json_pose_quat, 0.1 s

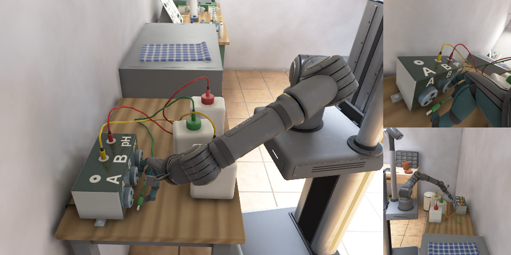R 559 208 76, 46 -2 -89, 20 -97 13, 43, tips 13 1 99, 13 77 100, 5 37 62. Base. Camera 522 714 591, -13 -81 -57, -99 15 1
{"arm": {"position": [0.559, 0.208, 0.076], "rotation": [0.039, 0.964, 0.113, 0.236], "gripper": 0.043, "thumb": [0.013, 0.001, 0.099], "index": [0.013, 0.077, 0.100], "middle": [0.005, 0.037, 0.062]}, "base": [0.000, 0.000, 0.000]}

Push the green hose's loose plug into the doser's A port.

{"arm": {"position": [0.561, 0.211, 0.063], "rotation": [0.009, 0.961, 0.050, 0.272]}}
